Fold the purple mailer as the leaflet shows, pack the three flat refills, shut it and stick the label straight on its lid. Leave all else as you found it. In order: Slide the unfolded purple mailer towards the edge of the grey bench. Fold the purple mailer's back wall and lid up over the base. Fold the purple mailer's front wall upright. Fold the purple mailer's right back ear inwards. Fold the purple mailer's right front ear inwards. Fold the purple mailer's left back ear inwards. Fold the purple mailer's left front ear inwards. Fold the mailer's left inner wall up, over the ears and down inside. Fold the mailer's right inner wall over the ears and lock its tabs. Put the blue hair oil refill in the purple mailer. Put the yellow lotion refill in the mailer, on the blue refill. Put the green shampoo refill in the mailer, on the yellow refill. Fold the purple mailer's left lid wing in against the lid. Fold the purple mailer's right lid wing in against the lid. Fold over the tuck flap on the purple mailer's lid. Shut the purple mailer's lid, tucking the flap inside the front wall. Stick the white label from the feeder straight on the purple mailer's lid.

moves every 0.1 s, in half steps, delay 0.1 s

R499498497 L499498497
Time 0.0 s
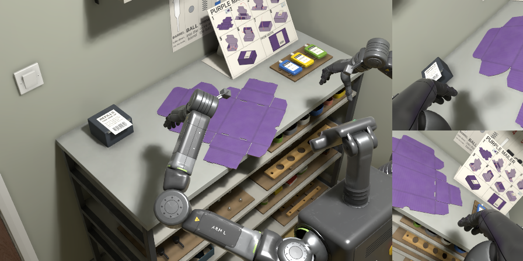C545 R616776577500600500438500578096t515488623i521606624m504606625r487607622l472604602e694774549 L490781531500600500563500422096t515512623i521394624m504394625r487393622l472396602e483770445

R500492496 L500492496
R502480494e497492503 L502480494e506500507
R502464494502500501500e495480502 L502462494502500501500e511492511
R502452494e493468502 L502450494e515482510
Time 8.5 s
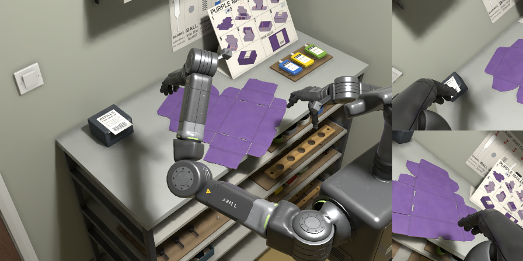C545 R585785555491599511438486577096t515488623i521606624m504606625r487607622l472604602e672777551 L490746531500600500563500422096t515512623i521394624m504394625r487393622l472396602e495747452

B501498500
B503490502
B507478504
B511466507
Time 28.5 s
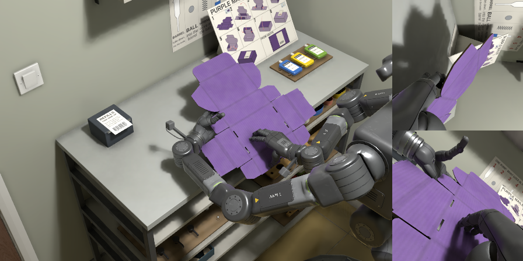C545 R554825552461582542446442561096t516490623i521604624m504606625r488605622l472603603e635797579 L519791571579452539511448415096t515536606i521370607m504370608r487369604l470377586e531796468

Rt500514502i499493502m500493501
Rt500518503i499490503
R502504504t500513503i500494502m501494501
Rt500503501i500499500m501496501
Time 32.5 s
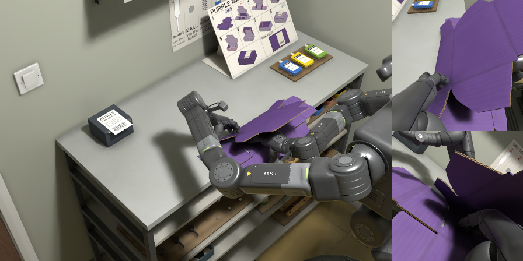C545 R553828553470589534441454566096t515489623i521605624m505606625r488605622l472603603e635797579 L523813548522590462449478417096t515536606i520368605m505368606r487369604l470377586e521774476

L508530494493516513500m499503503
R501500501500500500500t501501500i501498500m500494501 L501500501500500500500i500506504m499504504
L501498501i501507505
Li501507505
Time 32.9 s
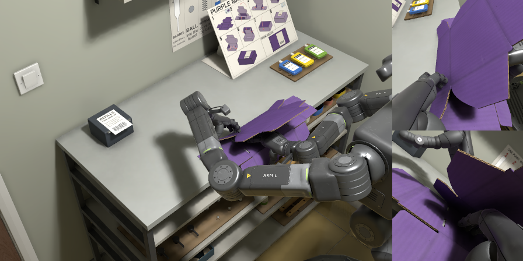C545 R553827553469588535442453566096t515488622i521604624m505604625r488605622l472603603e635798579 L523812549522591466449481416096t515536606i520369606m503370609r487369604l470377586e521775475

Rt501503501i501499501 Li501506504m500502502
R503502503t501504501
Rt501505501i500498501 Li502506504
Rt501506501i500499500m499496501 Lm501501500
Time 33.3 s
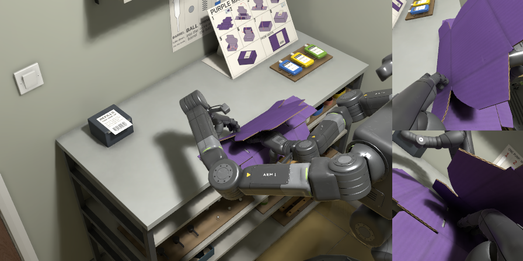C545 R553827553469588535441453566096t515489623i522604625m505604625r488605622l472603603e635797579 L523812549521591464448480417096t515536606i520370607m503371610r487369604l470377585e521774475

Ri499499500
R503504503t501504501 L505510494493502502500
R503510506 L510524490486506506500i502505504
R505514507i500498500 L514534485481510509500
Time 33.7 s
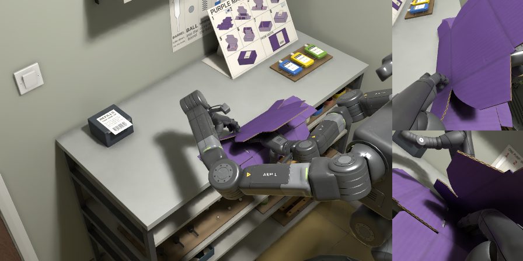C545 R553828553469588535441453566096t515490623i521604625m504604625r488605622l472603603e635798579 L523813548520590462448477418096t515536606i521370607m504370608r487369604l470377585e521774476

R505514507499500499500i500497501 L512534487482508508500m500501501
R505514507i500495501 Li502508505
Ri500494502 Lm501504504
Ri500493502 Li502510506m500504504
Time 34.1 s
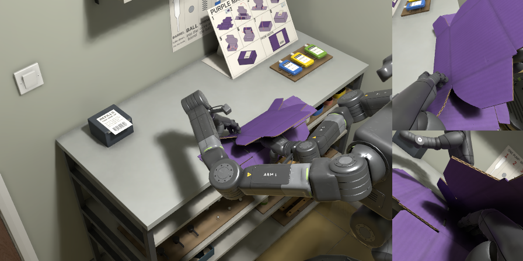C545 R553828553468588535441452565096t515491623i521604624m504606625r488605622l472603603e636798579 L523813548519591462448477418096t515536606i521368605m504368606r487369604l470376585e521775476

Ri499491502m500494501 Li502510507m500504505
Li501510507
Ri499490502 Li501511507m499504505
Ri499488503 Li501511507m499504505
Ri499487503m500494501
Ri499486503 Li501511507m499504505
Ri500487502 Li501511508m499504506
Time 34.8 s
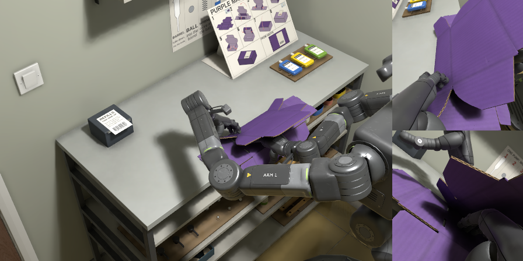C545 R553828553467588535442452565096t515490623i521602625m504604625r488605622l472603603e636798579 L523813548519591463448478418096t515536606i521369606m505370607r487369604l470376585e521775476

hold
Ri499488503 Li501512508
hold
Lm498504505
Ri499488502
hold
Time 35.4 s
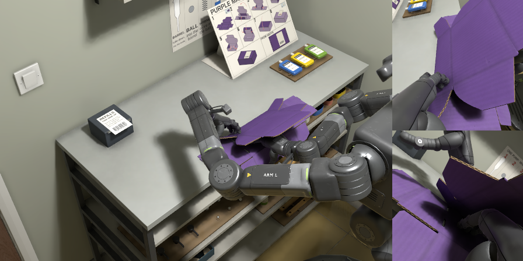C545 R553828553467588536442452565096t515490623i521602626m504604625r488605622l472603603e636798579 L523813548519591463448478418096t515536606i521370607m504370608r487369604l470376585e521775476

hold
Li501512507m499504505
hold
Rm500496501 Lm500505505
Ri499488502 Lm500506504
Lm501507504
Ri499487503 Li501513507
Ri499488502m499496501
Lm502507504
Ri499488502 Lm502508504
Ri499486503 Li501513508
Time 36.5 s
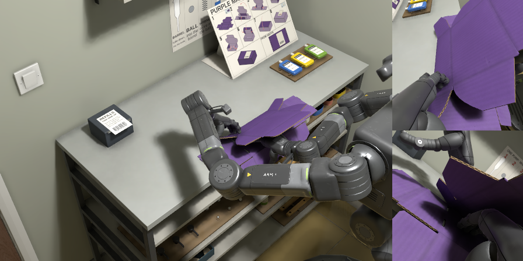C545 R553828553467588536442452565096t515490623i521601625m504604625r488605622l472603603e636798579 L523813549520591463448478418096t515536606i521370606m503368608r487369604l470376585e521775476

hold
Ri499487503
Ri499488502 Lm502509504
Li500513509m503509505
hold
Ri500487503
Ri500488503
Lm503510504
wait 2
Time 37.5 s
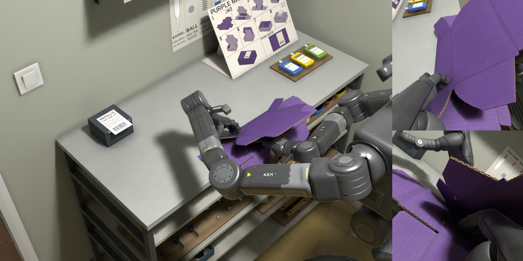C545 R553828553467588535442452565096t515490623i521602626m504604625r488605622l472603603e636798579 L523813549520591463448478418096t515536606i521370607m504370608r487369604l470376584e521775476

Rm500497500
hold
Li500514508m503508504
Rt500503500m500497501
Ri499488502
hold
Li499514509m503508505
Rt500503501
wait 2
Li499514508m504507504
hold
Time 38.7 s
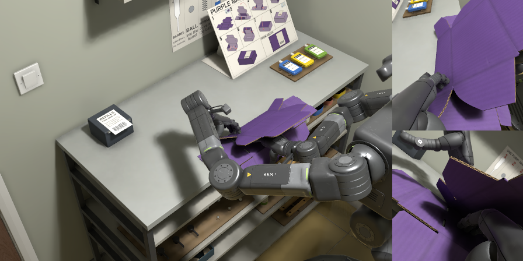C545 R553828553467588536442452565096t515490623i521602625m504604625r488605622l472603603e636798579 L523813549520591463448478417096t515536606i522370607m504370608r487369604l470376584e521775476

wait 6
Rt501504501m500497500
Li498514507m504506504
hold
Rm500498501
hold
Li498514508
hold
Lm504505504
hold
hold
R503512506 L511522485476500497500i497514508
R503510506m500497500 L511514485473490485500m504504504
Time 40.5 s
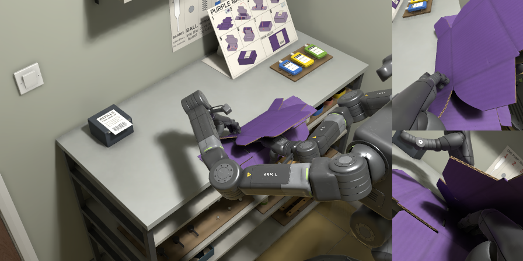C545 R553828553467588535442452565096t515491623i521602625m504605625r488605622l472603603e636798579 L523813549520591463448478417096t515536606i521371607m504370608r487369604l470376584e522775476

R503508506497502494500t500503500 L512508487472482480500i498513508
R504508504495502493500 L512504490475480480500
R504506504493502490500i499488502 L511498491478480480500i500509505
R506506505490500490500t500503501i499488503 L511494494482478478500i500507504
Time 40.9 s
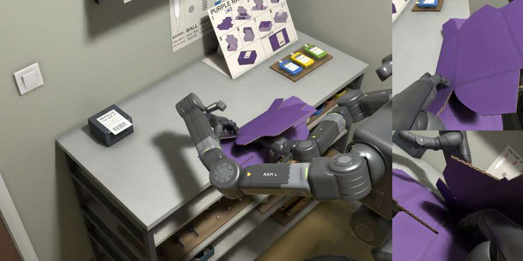C545 R553827553469588535441453566096t515492623i521601625m504604625r488605622l472603603e635798579 L525812548540582458458476413096t515536606i519375611m505369609r487369604l470376584e522776477

R507504504490500490500i499489502 L508494497485476475500i500505503
R506506503490500490500m500499501 L504494501489476474500i501502501m500505502
R504504504491502489500 L503498506492478473500i501500500m500504501
R506504503490502488500i499488503 L503502508493476472500i501498499m499502500
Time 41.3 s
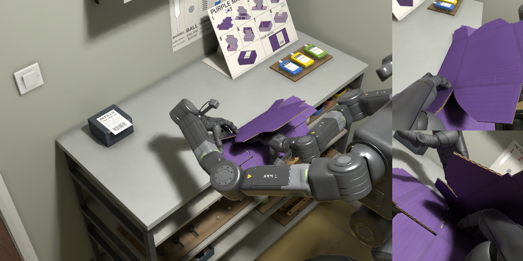C545 R553826553473592529439460568096t515491623i521600625m504604625r488605622l472603603e635797580 L526810548562569462470476408096t515536606i520379613m508373611r487369604l470376584e523778477

R506504503490500488500 L502504510497476470500i501496497m499500499
R506504503488500489500i500489502e500494506 L502508510497476470500i501493496m498499499
R506504503488500489500t500502500i500490501 L505510510499476472500i500494496m498499499
R506504503487500488500i500491501m500499500 L506510508502476472500m497499499
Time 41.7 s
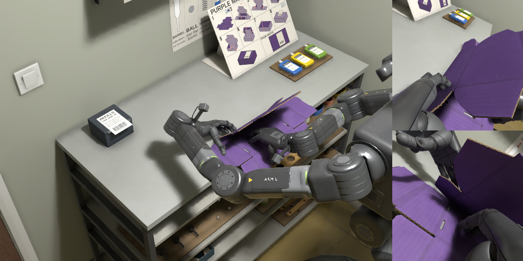C545 R553825553477594524437467570095t516492624i521600626m504604626r488605622l472603603e635796580 L527811550579555472480480404096t515536606i521373609m507372609r487369604l470376584e525782476

R506504503485500486500 L507510507505474474500m497499499
R506504503487500485500t500502501 L509508508506474476500m497499500
R506504503488500486500i499491502 L510508510508472477500e508532461
R506504503487500488500t499498500 L504508504509472478500
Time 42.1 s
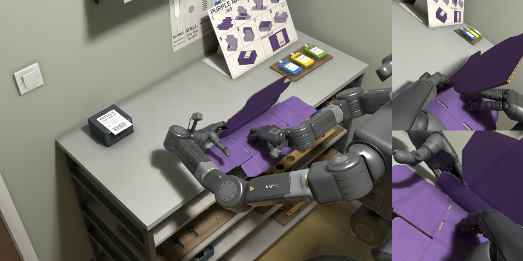C545 R553824553484597518435476572093t516494624i521599626m504605625r488605622l472603603e634795581 L528813552591540489494486401096t515536606i521371607m503370608r487369604l470376584e527789470

R510506498490500490500t499496500 L475506474506472484500
R514508494i500491502 L440500441505474488500t500500501r500501501l500500499
R517510488t500498500i500490502m499498501 L419494425503480497500m501500500l500499499
R518510487i500490502 L422490431502490504500t500498502i500502502m501502502r500503503l500501501
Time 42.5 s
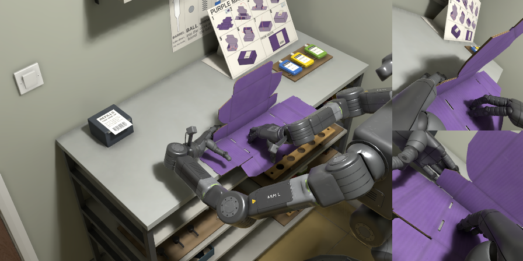C545 R554823552486598514434480573096t515490624i521599626m504606625r488605622l472603603e634795580 L518813544594531510513491401096t515536607i521371607m503370609r487370605l470377585e526792458

Ri500491502 L446488450502506513500i500501501m501501501
R515506495i500497501r500499500 L468486467504520523500t500494504i500504502m500502501r500505504l501503504
R535490486498496496500i500499500 L484486479504528528500t500499501i500502502m500502502r500502502l500500501
R560474471499492499500t500501500i500501500r500499500l500499500e513500512 L491488483504530528500t500497503i500504503m500504504r500505504l501503503
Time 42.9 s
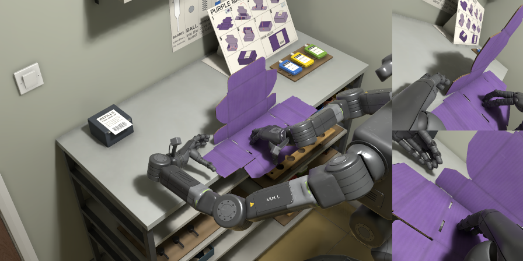C545 R556823550487598514434481573096t515490624i521600626m504606625r488605622l472603603e635796580 L510812537591541504507494400096t515532610i521374609m504372610r487374608l470378587e523786460

R583478460503486503500t500503501i500501500m500501500 L495488485504530528500t500498503i500503503m500504504l501503504
R599496455504480504500t500501500i500504499m500500499r500499500 L495488485505530530500t500497503i500504504m500505504r500505504l501504504
R603518456504478504500 L497488486505530530500t500497502i500503503m500505504
R602532461503478503500e557518518 L500490492505528530500i500505504m500505504r500504503l500504503
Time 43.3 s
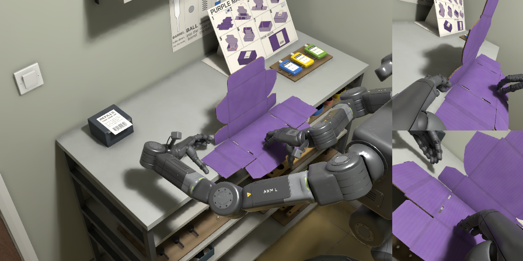C545 R572821542483597515427478565096t515492624i521602626m504604625r488604622l473599605e643798584 L507810533580558488487497401096t515529613i521377613m504378615r488379613l472383592e521780464

R598544465501478501500e562516519 L501492496508528529500t500497502i500505504m500504503r500503502
R588554470501478501500e566516517 L506494497511528529500t500497502i501506504m500505503r500504503l500504503
R559576486503486506500e567518510 L508496500511528529500t500497502r500503502l500502502
R526596508506494511500e560514506 L511498502511526529500t500497502i500505503m500504503r500504503l500503503
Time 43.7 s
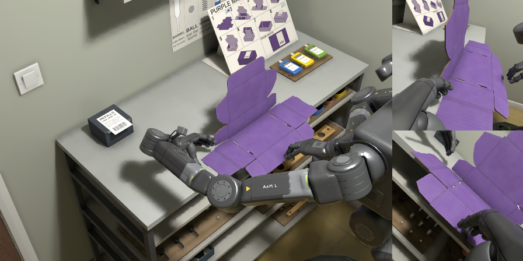C545 R590831535479597514419475552096t515491624i521603625m504603625r488603622l473599605e656802587 L507810531563574477468498405096t515525615i521384618m504384619r488383616l472387595e520777465

R501606528509494517500e554508509 L514498508514524529500t500496502
R487602543512492519500e546500512 L517500511515524528500t500496502i500504502m500504502r500504502l500503503
R478592553512492519500e534498510 L522502512515526528500t500496502
R467578562511496518500e519496506 L525502515518524528500t500496502i500503502m500504502r500504502l500504502
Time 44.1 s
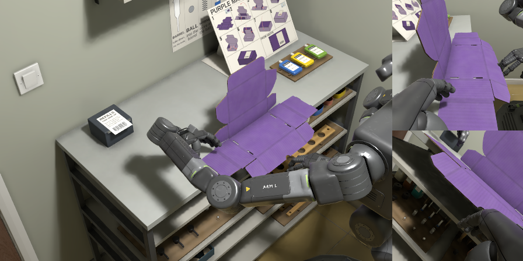C545 R589854543466592520420460546096t515491624i521603625m504603625r488603622l473599605e665803589 L509811533539589476450499413096t515520618i521389621m504388622r488388619l472390599e520777464

R448552571506502514500e497494506 L526504516518524528500t500497502l500503502
R436524572503510508500e479490505 L526504519518524528500t500496502i500504502m500504502r500503502l500503502e499502486
R452504549 L529506522518524528500t500496502r500502501
R482498519 L535506527519524526500t500496503i500504502m500504502r500504501l500503502
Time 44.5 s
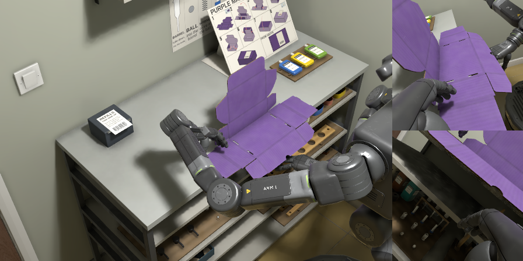C545 R578861556461589525425454547096t515491624i521603625m504603625r488603622l473599605e663801590 L513813537517597483437498423096t515515621i521393623m504393625r488392621l472394601e520778461

L550508538519522523500t500497502m500502501
L563508550518520522500t501495502i500503501m500503500r500503501l500502502
L575510564515514514500t501493502m500502500
L581512575512508508500t500487503i500506502m500505500r500503500l500502501
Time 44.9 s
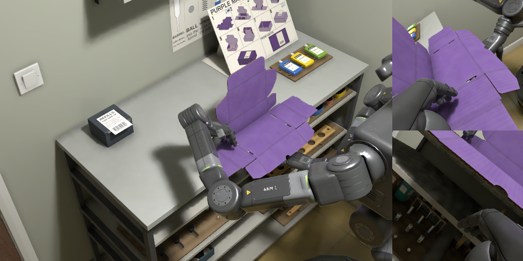C545 R578861557461589525425454547096t515491624i521603625m504603625r488603622l473599605e663801590 L522815546502600493427496431096t515511623i521396625m504396625r488395622l472396603e521782464

L587512580510504504500t500499501i500501501m500502500
L584512575509504503500t500502500i500501500l499500500
L566518556506504503500t500504499l500499499
L541526535506502503500
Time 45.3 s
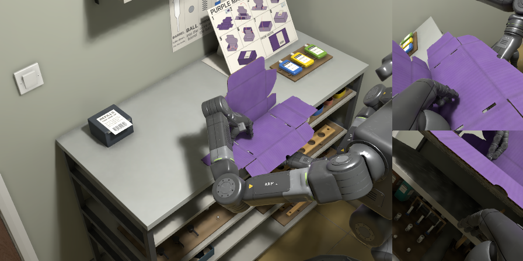C545 R578861557461589525425454547096t515491624i521603625m504603625r488603622l473599605e663801590 L538818561499600499425498434093t515508624i521401626m504399625r488398622l472401605e526786475

L519532515
L506530503i500495498e504508498
L500530497i500493498
L500528497i500492497m499496501
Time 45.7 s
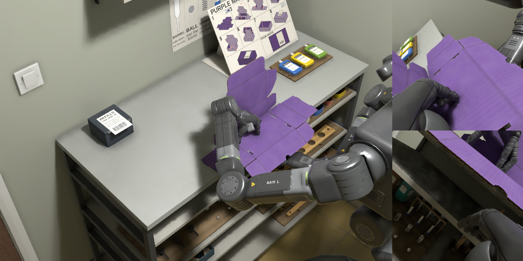C545 R578861556461589525425454547096t515491624i521603625m504603625r488603622l473599605e663801590 L542821565499600503425502434091t515508624i521403627m504402624r488398622l473402606e527787475

Li501492497m499495501
L500528497i501494497
Li501493497m499493502
Li501493497
R499500504 Li501494496m499492502
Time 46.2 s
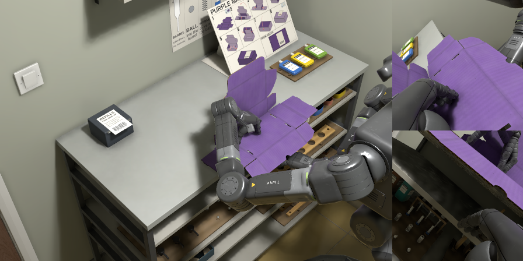C545 R578861556461589525425454547096t515491624i521603625m504603625r488603622l473599605e663801590 L542821565499600504425502434094t515509624i521398625m504402624r488398622l473402606e527787475

R497502506 Lt501498501m499491502
Li500501500m499490502
Li499497500m499492502
Lt500494502i499498500m499497501
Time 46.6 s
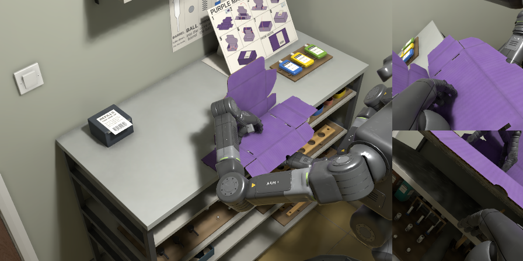C545 R578861557461589525425454547096t515491624i521603625m504603625r488603622l473600605e663801590 L542820565499600504425502434095t515508624i521394624m504402625r488398622l473402606e527787475

Lt500489502i499501499m500499500
Lt500488502i500503500m500500501
R510486495 Lt500490502i500501500
R530460479500496500500 Lt500489503i500501501
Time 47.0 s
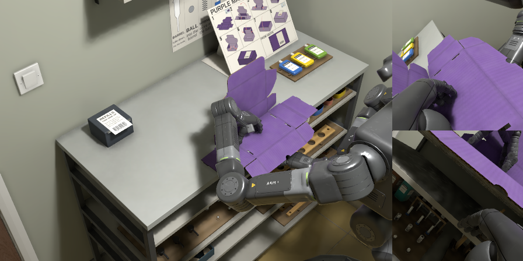C545 R578861557461589525425454547096t515491624i521603625m504603625r488603622l473600605e663801590 L542821565499600504425502434092t515506624i521395623m505402624r488398622l473402606e527787475

R543442469500494500500 Lt500489503
R540440469e513490512
R527446476e500492508 Lt500490502
R515446484499502499500e495492506
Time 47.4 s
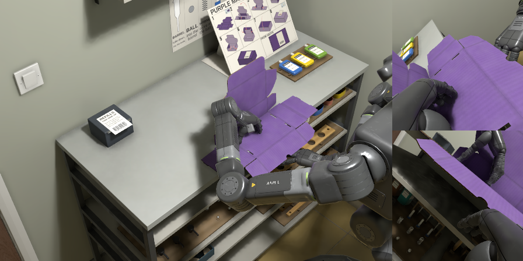C545 R586849550460588524424453545096t515491624i521603625m504603625r488603622l473600605e666799592 L542821565499600504425501434092t514506625i521396624m505402624r488398622l473402605e527787475

R508446491497504494500e493490505 Lt501492501m500500501
R503446494494506492500m501500500e486488506 Lt501495501m499499501
R501448499494506489500m501500501 Lt500496501i500499500m499498501
R501448501492506488500 Lt500497501
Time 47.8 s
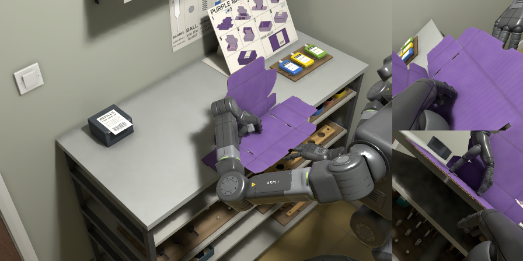C545 R588840548464591522423458549096t515491624i521603625m504602625r488603622l472600604e664797593 L542821565498600503425501434093t515507624i521396624m504402624r488398622l473402605e527787475

R503446503491506486500 Lt501497501i500499500
R502442504491508486500
R499436507490508485500m500502499e468478508 Lt501496501
R492430514487508482500m499504498e464470510 Ll499497499
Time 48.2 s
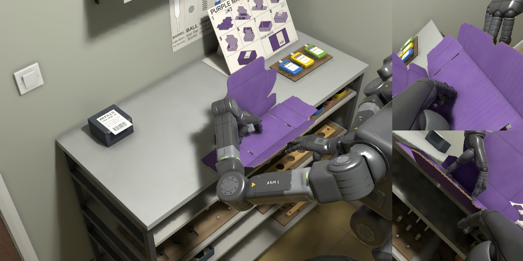C545 R589828548476596517422471555095t515491624i521603625m505600627r488603622l472600604e660794594 L542821565499600504425501434094t514508624i521394624m504403624r488398622l473402605e527787475

R485428522485508481500m499505498e464466510
R480432528485510481500m499506498e465466511
R474442531488510483500e469466510 Lt501497501
R467454535491508489500m499505499
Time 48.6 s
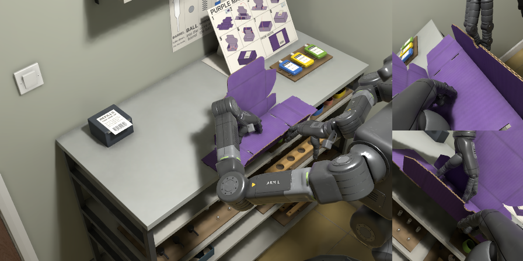C545 R587816551488599509423485562096t515491624i521603625m504601625r488603622l472601604e653788597 L542821565498600504425501434094t514508624i521394624m504402624r488398622l472399604e527787475

R463468540495508493500m499506499 Lt501498501m500497502
R463488540498510496500 Lt501497501
R465506535500510500500
R467522530503510506500
